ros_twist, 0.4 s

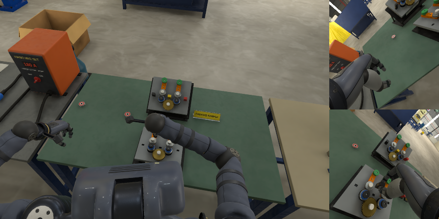R 518 33 169, 0 0 -100, 100 -4 0, 2, tips 15 34 124, 17 57 126, 6 45 63, -10 43 56, -22 42 51. L 411 409 172, 1 0 -100, -98 17 0, 17, tips 15 -25 125, 15 -69 126, 7 -43 74, -10 -40 66, -21 -39 59. Base. Camera -34 -47 938, 67 6 -74, 13 -99 4

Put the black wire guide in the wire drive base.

right_twist: {linear: {x: -0.025, y: 0.134, z: -0.089}, angular: {x: 0.00, y: 0.00, z: 0.00}}
right_gripper: {position: 0.000}
right_thumb: {thumb_x: 0.000, thumb_y: 0.000, thumb_z: 0.000}
right_index: {index_x: 0.000, index_y: 0.000, index_z: 0.000}
right_middle: {middle_x: 0.000, middle_y: 0.000, middle_z: 0.000}
right_ring: {ring_x: 0.000, ring_y: 0.000, ring_z: 0.000}
right_little: {little_x: 0.000, little_y: 0.000, little_z: 0.000}
left_twist: {linear: {x: 0.000, y: 0.001, z: 0.000}, angular: {x: 0.00, y: 0.00, z: 0.00}}
left_gripper: {position: 0.017}
left_thumb: {thumb_x: 0.000, thumb_y: 0.000, thumb_z: 0.000}
left_index: {index_x: 0.000, index_y: 0.000, index_z: 0.000}
left_middle: {middle_x: 0.000, middle_y: 0.000, middle_z: 0.000}
left_ring: {ring_x: 0.000, ring_y: 0.000, ring_z: 0.000}
left_little: {little_x: 0.000, little_y: 0.000, little_z: 0.000}
cmd_vel: {linear: {x: 0.000, y: 0.000}, angular: {z: 0.000}}
